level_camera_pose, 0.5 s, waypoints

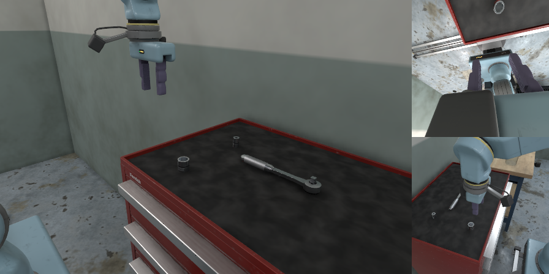R -123 122 566, 0 100 0, 68 0 -73, 46. Camera 320, 0 39 92, 100 -1 0
R469530391500600500568500427046

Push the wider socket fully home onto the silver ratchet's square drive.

R484564391501600500568500427042
